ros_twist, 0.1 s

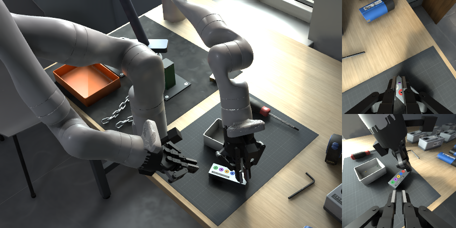R 182 -487 89, 74 27 -62, 33 -94 -3, 11. L 320 -472 46, 12 -39 -91, -93 -36 2, 11. Camera 286 -1185 981, -13 69 -71, 99 11 -8

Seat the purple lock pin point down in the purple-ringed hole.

right_twist: {linear: {x: 0.000, y: 0.000, z: 0.000}, angular: {x: 0.00, y: 0.00, z: 0.00}}
right_gripper: {position: 0.015}
left_twist: {linear: {x: -0.026, y: 0.094, z: 0.029}, angular: {x: 0.13, y: -0.13, z: -0.37}}
left_gripper: {position: 0.011}
